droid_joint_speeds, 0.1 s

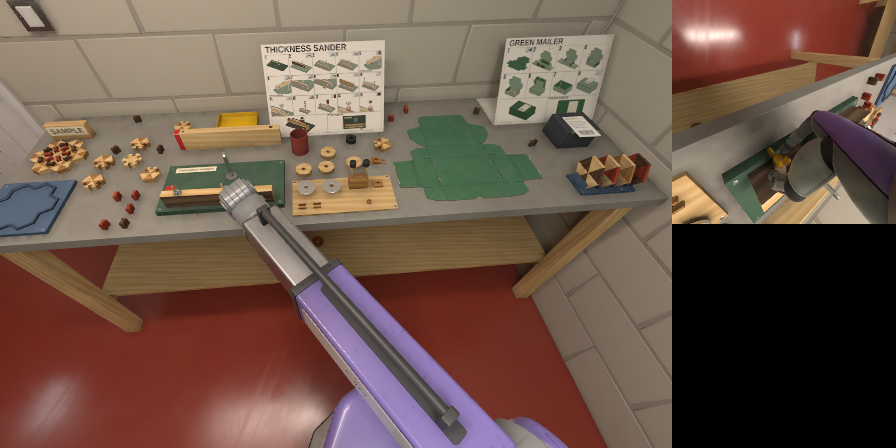R joints -58 87 158 -13 -50 -82, 509 614 46, 85 -2 -53, -34 74 -58, 11, tips 15 26 122, 15 69 123, 6 36 87, -8 31 78, -19 32 70. Torso joints 598. Base. Camera 26 198 729, 57 20 -80, 33 -94 0

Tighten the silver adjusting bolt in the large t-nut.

[-0.03, 0.01, -0.029, -0.02, -0.02, 0.04, 0.88, 0.000, 0.000, 0.000, 0.000, 0.000, 0.000, 0.000, 0.000, 0.000, 0.000, 0.000, 0.000, 0.000, 0.000, 0.000, 0.000, 0.000, 0.000, 0.00]
